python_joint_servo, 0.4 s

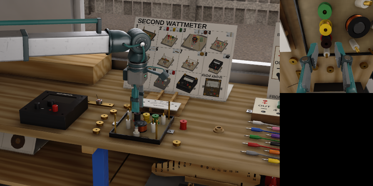R joints -33 87 228 228 0 -87 37, 820 495 65, 0 0 -100, -7 -100 0, 33. Torso joints 607. Base. Camera 1167 -916 702, -22 90 -38, 97 24 1
arm.servo_j([-0.571, 1.522, 0.228, 0.228, 0.001, -1.522, 0.640])
arm.gripper.move(0.033)
torso.move(0.607)
base.move(0.000, 0.000, 0.000)

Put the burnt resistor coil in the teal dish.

arm.servo_j([-0.571, 1.498, 0.229, 0.229, 0.001, -1.498, 0.640])
